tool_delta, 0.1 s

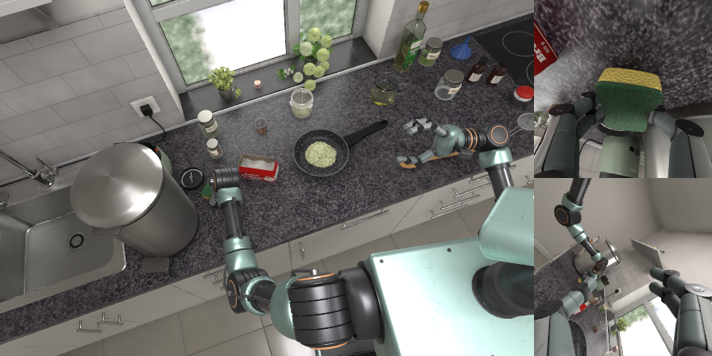R 294 735 453, -98 -16 -14, 8 -90 44, 74, tips 0 -46 145, 12 45 147, -12 45 147. L -275 1046 486, -34 90 27, -42 11 -90, 40, tips 0 32 146, 12 -25 147, -12 -26 147. Camera 1088, -8 89 45, 100 9 0

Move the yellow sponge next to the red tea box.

R501500500500500500501t500500500i500500500m500500500 L496496518497499496482t500489497i500509498m500509498
